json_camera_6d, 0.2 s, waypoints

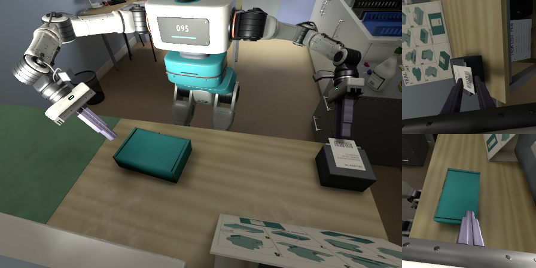R -289 4 632, 60 66 46, -33 72 -61, 0. L 457 1 638, -13 99 -10, 17 12 98, 30. Base. Camera 1335, -6 -67 -74
{"right": {"position": [-0.289, 0.004, 0.632], "rotation": [0.732, -0.212, -0.648, -0.332, 0.719, -0.610], "gripper": 0.000}, "left": {"position": [0.457, 0.001, 0.638], "rotation": [-0.976, -0.114, 0.187, 0.173, 0.124, 0.977], "gripper": 0.030}, "base": [0.000, 0.000, 0.000]}

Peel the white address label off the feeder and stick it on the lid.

{"right": {"position": [-0.288, 0.004, 0.632], "rotation": [0.732, -0.212, -0.648, -0.332, 0.720, -0.610], "gripper": 0.000}, "left": {"position": [0.457, 0.016, 0.632], "rotation": [-0.974, -0.118, 0.193, 0.178, 0.125, 0.976], "gripper": 0.015}, "base": [0.000, 0.000, 0.000]}
